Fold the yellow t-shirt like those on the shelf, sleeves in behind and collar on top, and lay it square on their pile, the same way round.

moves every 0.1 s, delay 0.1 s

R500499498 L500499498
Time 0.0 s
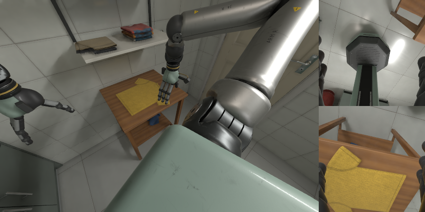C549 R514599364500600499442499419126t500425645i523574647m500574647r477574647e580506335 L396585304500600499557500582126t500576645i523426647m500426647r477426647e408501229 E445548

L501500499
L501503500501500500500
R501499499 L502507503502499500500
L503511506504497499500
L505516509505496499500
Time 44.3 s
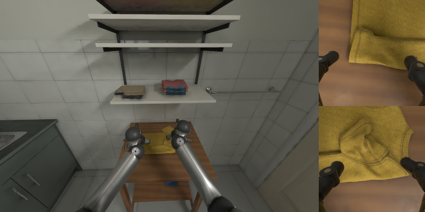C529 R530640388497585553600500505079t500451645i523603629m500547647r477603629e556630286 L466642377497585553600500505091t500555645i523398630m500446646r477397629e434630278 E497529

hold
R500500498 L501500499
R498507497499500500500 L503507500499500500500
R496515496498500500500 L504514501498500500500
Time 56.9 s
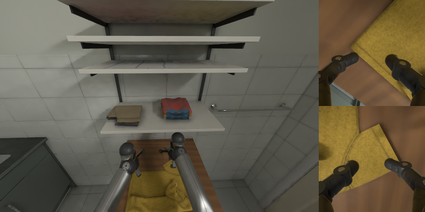C529 R521672365490599508487491599035t500473645i523602630m500525646r477599632e544635275 L461673348505599511566505425036t500528645i523397629m500474646r477401632e438640261 E497529

R498502505499483496500 L496502500497510502500
R497502505499483496500 L496502500496510502500
R497502505498483496500r500501499 L496502500496509502500
R498502506498483496500 L496502500497509502500
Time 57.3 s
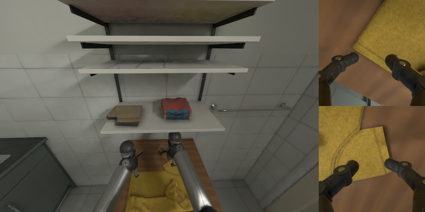C529 R520673368495600503462495592035t500473645i523602630m500525646r477602630e544633280 L459675349503600504554502416036t500528645i523397629m500474646r477401632e439639263 E497529

R498502505498484496500 L496502501497509502500
R499501503499490498500 L497501500498506502500
hold
hold
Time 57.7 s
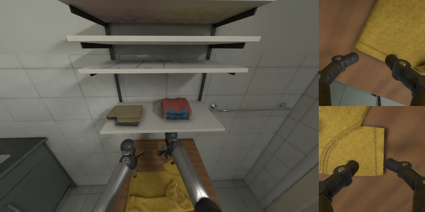C529 R519675370500600500443500582035t500473645i523602630m500525646r477602629e543629284 L457676349500600500544500410036t500528645i523397629m500474646r477401632e439638265 E497529

hold
hold
hold
L501500500
hold
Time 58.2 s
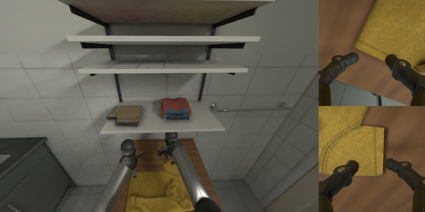C529 R519675370500600500443500582035t500473645i523602630m500525646r477602629e543630284 L457676349500600500543500410036t500528645i523397629m500474646r477401632e439638265 E497529

hold
hold
E500509
E500532
E500559
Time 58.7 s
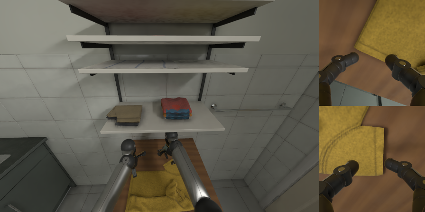C529 R519674370500600500443500582035t500473645i523602630m500525646r477602629e543629284 L457676349500600500543500410036t500528645i523397629m500474646r477401632e439638265 E497529

E500575
E500569
E500545
hold
